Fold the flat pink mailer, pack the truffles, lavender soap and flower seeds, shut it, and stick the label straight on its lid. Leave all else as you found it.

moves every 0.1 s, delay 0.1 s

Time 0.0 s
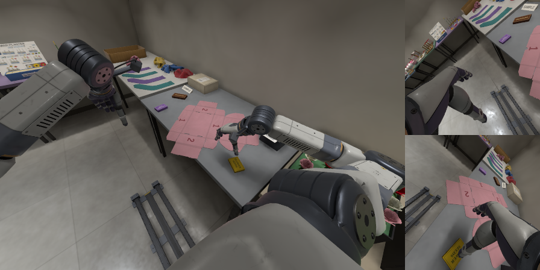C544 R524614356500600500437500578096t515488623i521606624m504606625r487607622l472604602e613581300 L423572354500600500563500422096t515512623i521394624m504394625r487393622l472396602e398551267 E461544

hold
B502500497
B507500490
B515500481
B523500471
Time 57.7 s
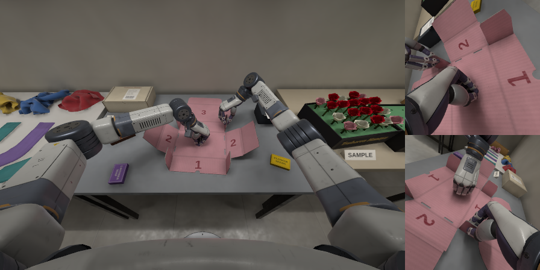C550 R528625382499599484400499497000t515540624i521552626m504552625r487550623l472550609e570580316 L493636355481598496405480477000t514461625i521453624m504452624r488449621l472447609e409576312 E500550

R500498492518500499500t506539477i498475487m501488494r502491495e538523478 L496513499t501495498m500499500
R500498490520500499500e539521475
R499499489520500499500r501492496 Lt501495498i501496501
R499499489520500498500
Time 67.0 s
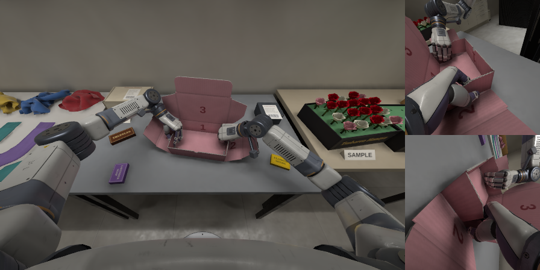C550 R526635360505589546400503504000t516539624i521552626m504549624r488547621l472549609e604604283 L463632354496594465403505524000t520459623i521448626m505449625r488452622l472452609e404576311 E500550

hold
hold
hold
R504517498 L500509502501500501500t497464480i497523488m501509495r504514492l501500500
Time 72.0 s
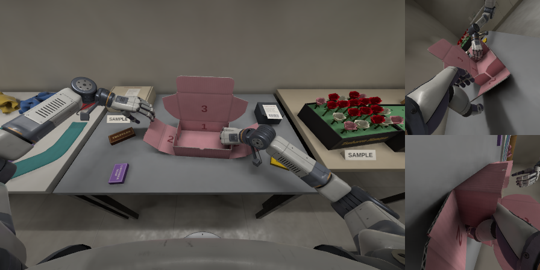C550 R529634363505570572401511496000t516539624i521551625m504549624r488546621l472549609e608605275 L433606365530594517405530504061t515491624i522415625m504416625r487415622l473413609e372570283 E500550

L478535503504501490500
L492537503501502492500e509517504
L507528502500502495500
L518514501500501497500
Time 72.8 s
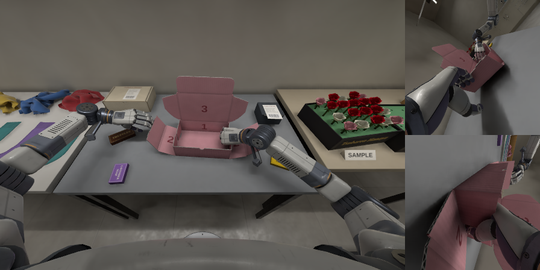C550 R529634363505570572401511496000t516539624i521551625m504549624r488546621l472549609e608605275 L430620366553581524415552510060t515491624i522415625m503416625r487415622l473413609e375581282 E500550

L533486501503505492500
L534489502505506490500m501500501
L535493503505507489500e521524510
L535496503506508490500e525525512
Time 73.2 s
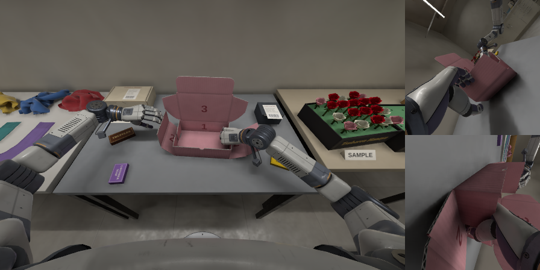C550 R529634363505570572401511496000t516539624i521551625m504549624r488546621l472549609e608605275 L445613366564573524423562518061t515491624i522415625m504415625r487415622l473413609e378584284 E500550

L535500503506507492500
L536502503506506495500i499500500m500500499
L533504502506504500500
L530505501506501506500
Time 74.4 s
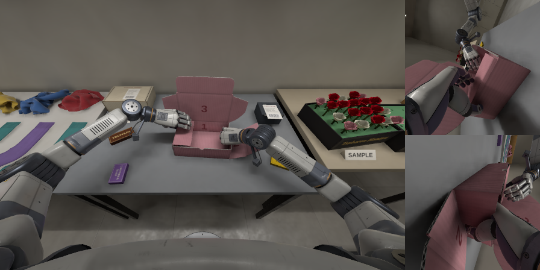C550 R529634362505570572401511496000t517539624i521552626m504549624r488546621l472549609e608605275 L473620365542581541410531531061t515492624i521415625m504415625r487415622l473413609e385586291 E500550

L501509499
L500504500
R501504500
hold
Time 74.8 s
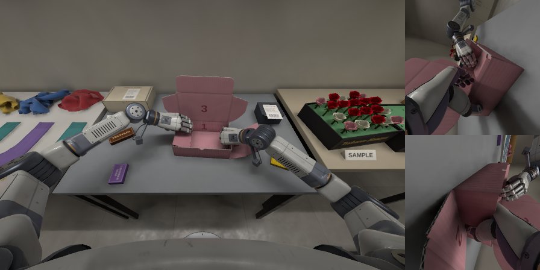C550 R528634362505569572401511497000t517539624i521552626m504549624r488546621l472549609e608606275 L473623365534583544407524527061t515491624i521415625m504415625r487415622l473413609e384585290 E500550

L500501500500500501500t500494500m500505500r500505500l500505500
R501503500 L499503500499499502500
R501502500 L498504499498498503500t500499500r500505500l500505500
R500502500502500500500 L498506499497497504500m500505500r500505500l500505500
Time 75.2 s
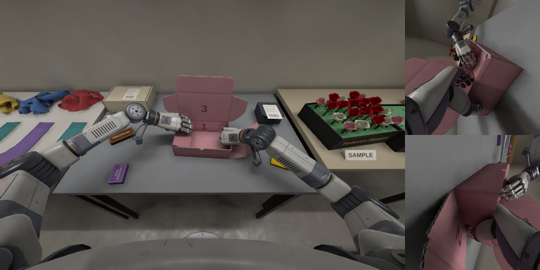C550 R528634362505569572401511497000t517539624i521552626m504549624r488546621l472549609e608606275 L473623365534583544407523527058t515490624i521415625m504418625r487418622l473416609e384585291 E500550

L497507499496497504500t500502500r500505500l500505500
L497507498496497504500m500505500r500505500l500505500
L496508498496497505500t500498500i500501500m500499500r500501500l500501500
L497507499495497505500t500491500i500504500m500501500l500499500
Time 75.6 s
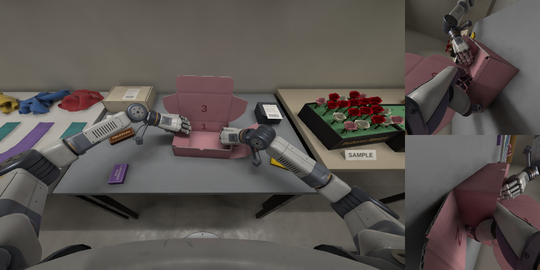C550 R528634362505569572401511497000t517539624i521552626m504549624r488546621l472549609e608606274 L471626364527588540404519521055t515489624i521415625m504423625r487425622l473423609e383583291 E500550

L498506500494497506500i500504500
L498507501494497507500
L498506501494498507500t500495500i500505500m500504500r500503500l500503500e505491510
R501502501 L498506501494498507500t500496500i500506500m500505500
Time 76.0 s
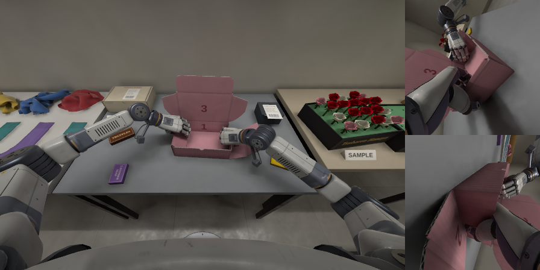C550 R528634362505569572401511497000t517539624i521552626m504549624r488546621l472549609e608606274 L470629364517592534402512516046t515481624i521418625m504423625r487424622l473422609e385581294 E500550

L498505502494498507500t500496499r500504500l500504500
L498505502494498507500t500496499i500505500m500505500r500504500l500504500
L498505501494498507500t500496500i500504500m500504500r500504500l500504500
L498505501495498507500t500496500i500504500m500504500
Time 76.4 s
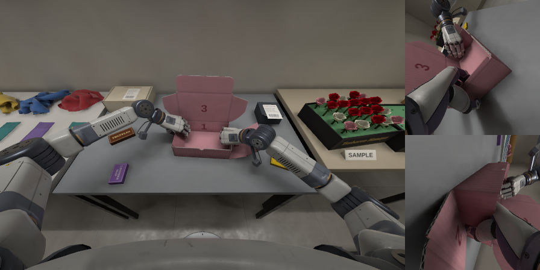C550 R528634362505569572401511497000t517539624i521552626m504549624r488546621l472549609e608606275 L469631364507596526401504512036t515477624i521423625m504427625r487429622l473426609e388578298 E500550

L498505501495499506500t500495499i500504499m500505499r500502500l500503500
L498506502495499506500t500494498i500505499m500506499r500502499l500503500
L496506502495499506500t500494498i500506499m500506499
L496506501496499506500t500495499m500506500r500502499
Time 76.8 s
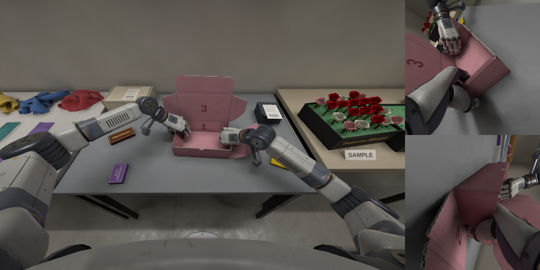C550 R528634362505569572401511497000t517539624i521552626m504549625r488547621l472549609e607606275 L468632364498598519401496510028t515471623i521427625m504430625r487431622l473430609e391576302 E500550

L496506501496499505500t500495500i500505500l500501500
Rt504540476i497476487r501495497 L497505501t501495499i500505499m500505499l500502500
Lt501493499i500506499m500507499l500503500
Lt501493498i500507499m500507499
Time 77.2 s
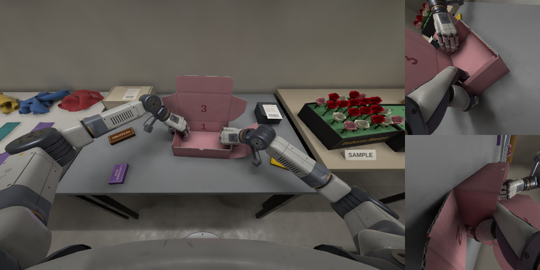C550 R528634362505569572401511497000t517539624i521552626m504550625r488547621l472549609e607606275 L467634364492599514401490510019t516466622i521431625m504432625r487433621l473432609e393575304 E500550

Lt501492498
L497503500t501491497i500507499m501508498l500502500
L497503501499500499500t501489496i499508498
L497503501499500497500t501489496i499508498m500509498r500501500l500502500
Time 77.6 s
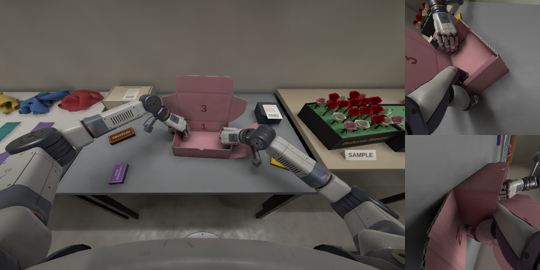C550 R528634362505569572401511497000t517539624i522552626m504549625r488547621l472549609e607606275 L467634364491599514401490510015t516464622i521433625m504434625r487433621l473435609e393575304 E500550

L497503500500500496500t501489496i499509498
L496502500500500496500t501488496i500509498
L497502501t502487496i500510498m501510497r501501500l500501500
L498502501500500499500t502486495i500511497m501511496r501502500l500502500
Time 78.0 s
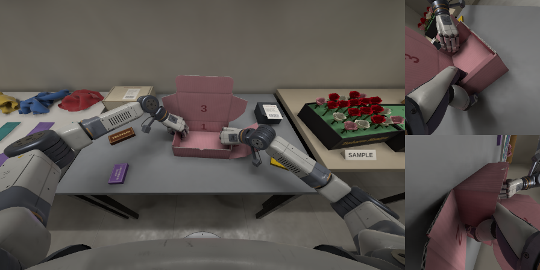C550 R528634362505569572401511497000t517539624i522552626m504550625r488547621l472549609e608606275 L467634364496599513401495510011t515461621i520435625m503435626r487434621l473437609e392577302 E500550

L498502501500500499500t502486495i500512496m501512496
Lt502485494i500513496l500502500
Lt502484494m500512496r500502500
Lt502483493i499514496m500512495
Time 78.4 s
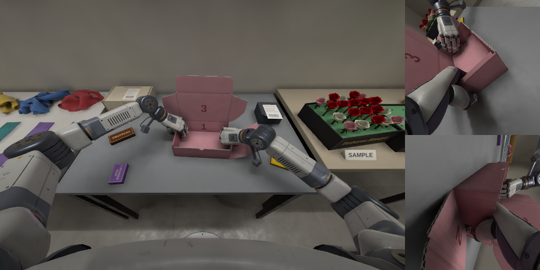C550 R528634362505569572401511497000t517539624i522552626m504549625r488547621l472549609e608606275 L466634364498599513401496510008t516460621i521436625m504437626r488436621l473439609e392577302 E500550

Lt502482492i499514495m501513495l500501500
Lt503481492i499515495m501513495r500502500l500502500
L500502500503500498500t503480491m501513495
L500503499509500496500t503479490i499515494m500513494r500502499
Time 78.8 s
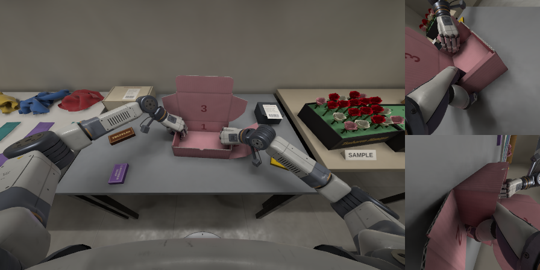C550 R528634362505569572401511497000t517539624i522552626m504549625r488547621l472549609e608606275 L466634364498599513401496510005t515458621i521438625m504438626r488437621l473440609e392577302 E500550

L500504498514501496500t503478489i499515494m500514494r500503499l500502499
L500505497517500497500
L501506498518500498500t504477489i499516494m501514494l501503499e484502484
L501507498518500499500t505476488l501502500
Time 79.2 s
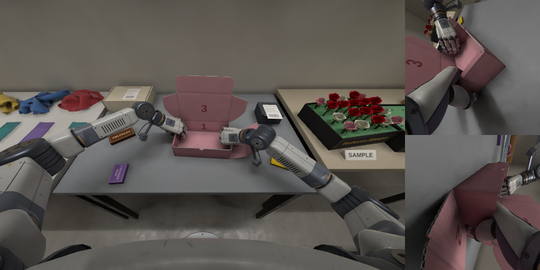C550 R528634362505569572401511497000t517539624i522552626m504549625r488547621l472549609e608606275 L466635364502595530401499510003t515458621i521439624m503440626r488439620l472441609e386579297 E500550

L500508498516500499500t505474487i499516494m502514493
L500510499513500499500t506473486
L500512499511500499500t506472485i500516494m501514493r500502500l500502499
L499515499510501499500t505469483i500517493m500513494r500503500
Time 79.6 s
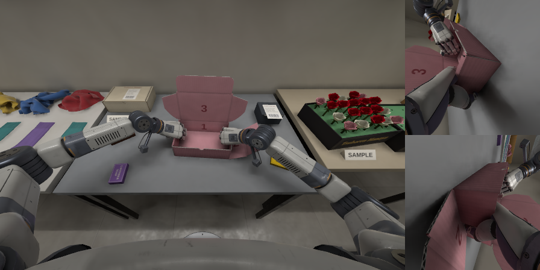C550 R528634362505569572401511497000t517539624i522552626m504549625r488546621l472549609e608606275 L466635364503586550400498510003t515459621i520441624m505441626r488440620l473441609e381580292 E500550

L499518499509501499500
L498520498509501499500
L498521498509502499500t504468482r500504499l500501500
hold
